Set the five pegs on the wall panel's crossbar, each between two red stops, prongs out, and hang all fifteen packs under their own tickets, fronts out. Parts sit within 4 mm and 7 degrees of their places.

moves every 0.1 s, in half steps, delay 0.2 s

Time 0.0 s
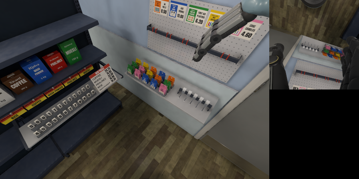C552 R566553315500600500410500543152t500408676i530590678m500590678r470590678e524483208

hold
R500506500
R500518500e500518500
R500536500e500536500
R500550500e500548500
R500556500e500546500
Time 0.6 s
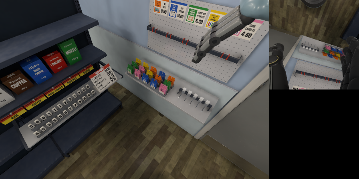C552 R566555315500600500410500543152t500408676i530590678m500590678r470590678e524483208

R500550500e500544500
R500544500e500544500
R500534500e500544500
R500522500e500536500
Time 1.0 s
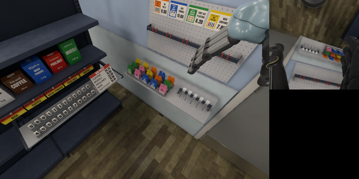C552 R566566315500600500410500543152t500408676i530590678m500590678r470590678e524493208

hold
hold
hold
hold
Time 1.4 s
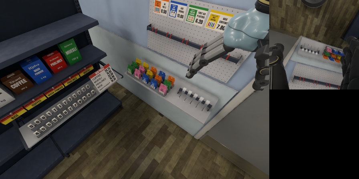C552 R566569315500600500410500543152t500408676i530590678m500590678r470590678e524500208

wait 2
B500500504
B500500511
B500500519
B500500526
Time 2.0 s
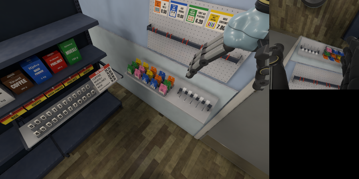C552 R566569315500600500410500543152t500408676i530590678m500590678r470590678e524499208

R497500499 B500500533
B500500540
B500500546
B500500552
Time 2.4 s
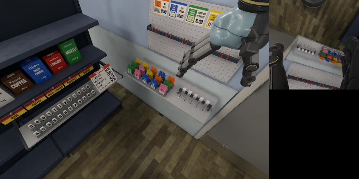C552 R557569318500600500407500537152t500408676i530590678m500590678r470590678e522499208

B500500558
R498500501 B500500563
B500500568
B500500572
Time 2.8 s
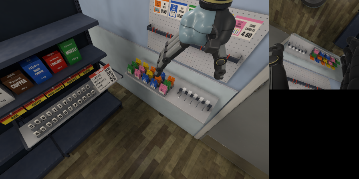C552 R539569323500600500403500523152t500408676i530590678m500590678r470590678e520499209

B500500576
B500500579
B500500582
B500500584
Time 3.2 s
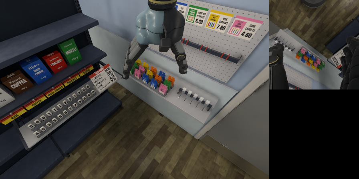C552 R512569324500600500400500504152t500408676i530590678m500590678r470590678e516499209

B500500586
B500500587
B500500587
B500500586
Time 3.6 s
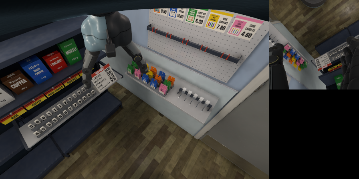C552 R481569320500600500402500481152t500408676i530590678m500590678r470590678e511499209

B500500585
B500500583
B500500581
B500500578
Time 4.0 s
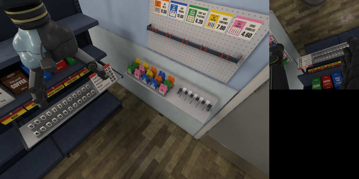C552 R451569307500600500409500458152t500408676i530590678m500590678r470590678e507499207

B500500575
B500500570
B500500566
B500500561
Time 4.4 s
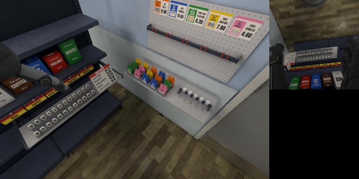C552 R427569290500600500421500439152t500408676i530590678m500590678r470590678e504499205

B500500556
B500500549
R501500502 B500500543
B500500537
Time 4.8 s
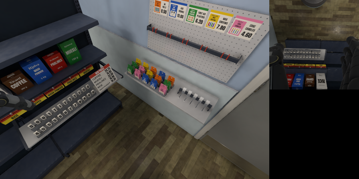C552 R411569273500600500433500426152t500408676i530590678m500590678r470590678e501499202

B500500530
B500500523
R501500502 B500500515
R502500504 B500500508
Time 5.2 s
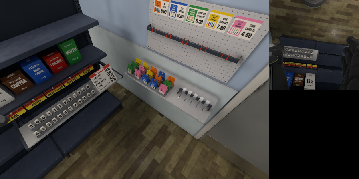C552 R402569261500600500441500419152t500408676i530590678m500590678r470590678e500499200

hold
hold
hold
hold
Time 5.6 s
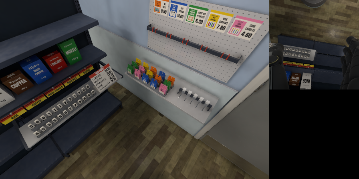C552 R401569258500600500444500417152t500408676i530590678m500590678r470590678e500499200

B502500499
B509500498
B519500495
B529500492
B538500488
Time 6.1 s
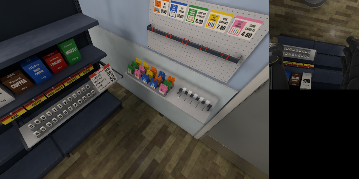C552 R400569259500600500443500418152t500408676i530590678m500590678r470590678e499499201

B547499486
B554499484
B561499483
B566499482
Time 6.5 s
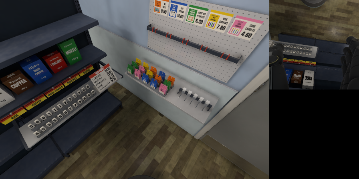C552 R390569270500600500441500419152t500408676i530590678m500590678r470590678e487499209

B571499480
B573499480
R501500502 B575499479
B575498478
